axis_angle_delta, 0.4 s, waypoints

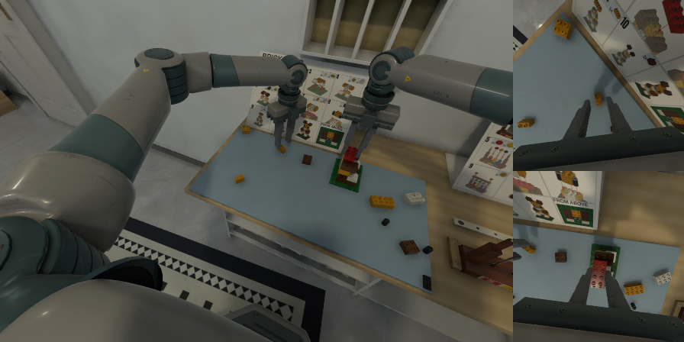R 693 -27 118, -1 0 -100, 0 -100 0, 31. L 712 206 57, 0 0 -100, 85 -52 0, 38. Camera 128 35 576, 59 29 -75, 43 -90 0

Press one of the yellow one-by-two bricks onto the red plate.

right position: 0.2 -0.2 -0.1; rotation: -0.10 -0.04 0.99 1.0; gripper: 0.0
left position: 0.0 0.0 -0.6
